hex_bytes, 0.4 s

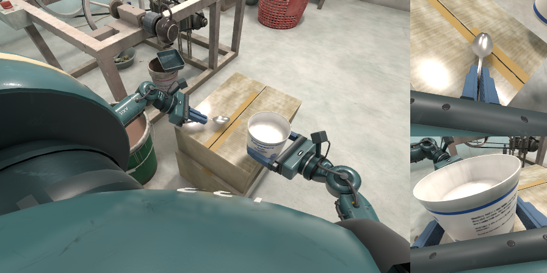R 170 471 341, -64 24 73, 74 -5 67, 103. L -7 537 481, 82 57 2, 2 -1 -100, 6. Camera 962, 0 80 60, 100 0 0

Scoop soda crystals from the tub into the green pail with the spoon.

7F287177D7825E464D1BCB1C8DE5FA7C66C083BFF1
